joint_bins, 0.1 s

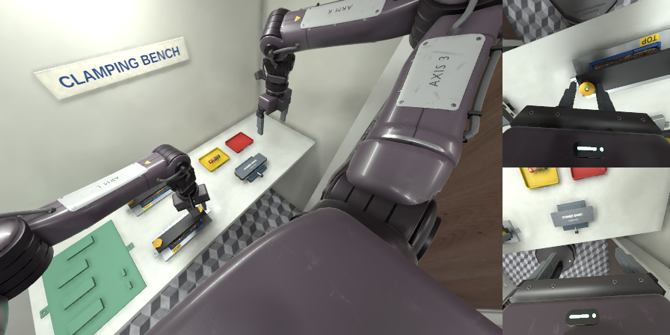R joints -18 128 8 99 -69 33 114, 440 -455 278, 0 0 -100, 0 -100 0, 110. L joints 84 -6 -106 68 -73 0 147, 455 -90 54, 0 0 -100, 32 95 0, 37. Torso joints 761. Base. Camera 112 -55 661, 46 -42 -78, -67 -74 0

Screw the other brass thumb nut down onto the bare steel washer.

128 128 128 128 128 128 128 255 129 127 126 128 129 130 135 0 128 128 128 128
